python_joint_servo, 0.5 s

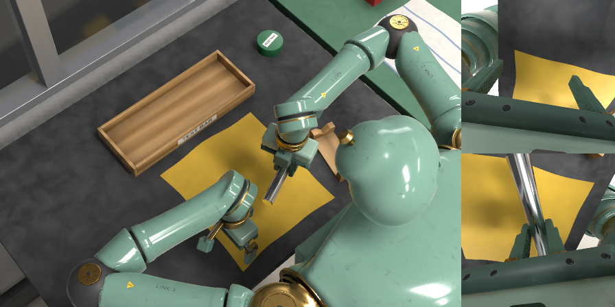R joints 95 26 -94 123 -128 106 130, 357 -63 91, 0 0 -100, -92 -40 0, 25. L joints 90 42 -91 141 -135 109 154, 307 138 85, 1 -1 -100, 100 1 1, 110. Torso joints 313. Base. Camera -79 510 1363, 37 -34 -87, -64 -77 3
right.servo_j([1.662, 0.448, -1.634, 2.143, -2.241, 1.851, 2.270])
right.gripper.move(0.025)
left.servo_j([1.567, 0.739, -1.589, 2.458, -2.352, 1.907, 2.682])
left.gripper.move(0.110)
torso.move(0.313)
base.move(0.000, 0.000, 0.000)

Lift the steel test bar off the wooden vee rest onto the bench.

right.servo_j([1.533, 0.237, -1.625, 1.943, -2.365, 1.872, 2.679])
right.gripper.move(0.000)
left.servo_j([1.566, 0.740, -1.589, 2.459, -2.352, 1.907, 2.683])
